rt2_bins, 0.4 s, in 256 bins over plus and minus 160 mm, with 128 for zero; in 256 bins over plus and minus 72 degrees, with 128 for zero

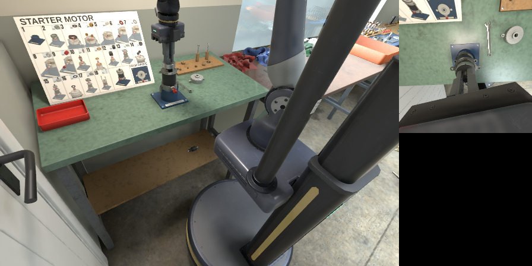R 449 212 1025, 0 0 -100, 27 -96 0, 11. Base. Camera -227 519 1353, 59 -43 -69, -51 -85 9

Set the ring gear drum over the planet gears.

0 128 128 126 128 129 127 238 128 128 128
